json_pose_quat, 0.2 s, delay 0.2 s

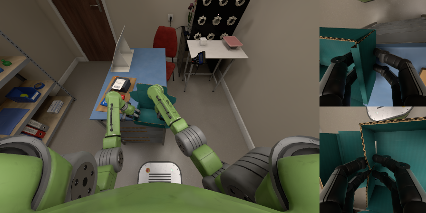R 452 -39 878, -14 -25 -96, 14 95 -27, 0, tips 17 -7 146, 18 6 145, -18 4 144, -18 -9 146. L 471 178 866, 7 -31 -95, 19 94 -30, 3, tips 19 7 144, 18 -13 145, -18 -12 145, -18 7 144. Base. Head 0 57. Camera 99 2 1573, 54 0 -84, 0 -100 0
{"right": {"position": [0.452, -0.039, 0.878], "rotation": [0.062, -0.082, -0.986, 0.133], "gripper": 0.000, "thumb": [0.017, -0.007, 0.146], "index": [0.018, 0.006, 0.145], "middle": [-0.018, 0.004, 0.144], "ring": [-0.018, -0.009, 0.146]}, "left": {"position": [0.471, 0.178, 0.866], "rotation": [0.052, 0.089, 0.982, -0.155], "gripper": 0.003, "thumb": [0.019, 0.007, 0.144], "index": [0.018, -0.013, 0.145], "middle": [-0.018, -0.012, 0.145], "ring": [-0.018, 0.007, 0.144]}, "base": [0.000, 0.000, 0.000], "head": [0.002, 0.998]}

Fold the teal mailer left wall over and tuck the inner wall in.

{"right": {"position": [0.451, -0.041, 0.876], "rotation": [0.067, -0.081, -0.985, 0.135], "thumb": [0.018, 0.001, 0.143], "index": [0.018, -0.006, 0.140], "middle": [-0.018, -0.007, 0.139], "ring": [-0.018, 0.004, 0.141]}, "left": {"position": [0.472, 0.178, 0.863], "rotation": [0.050, 0.089, 0.982, -0.158], "gripper": 0.000, "thumb": [0.019, -0.011, 0.134], "index": [0.018, 0.017, 0.128], "middle": [-0.018, 0.018, 0.128], "ring": [-0.018, -0.022, 0.126]}}
